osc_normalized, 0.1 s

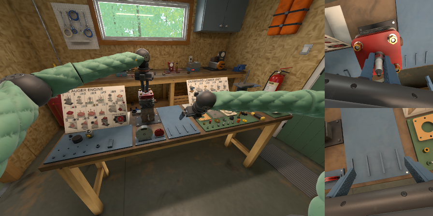R 647 -337 126, 57 0 -82, -1 -100 0, 106. L 860 -98 249, 0 0 -100, -43 -90 0, 20. Base. Camera 149 -28 517, 83 -22 -50, -26 -97 0

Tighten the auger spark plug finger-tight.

[0.000, 0.000, 0.000, 0.000, 0.000, 0.000, -0.92, 0.000, 0.000, 0.000, 0.000, 0.000, 0.000, 0.82, 0.000, 0.000, 0.000]
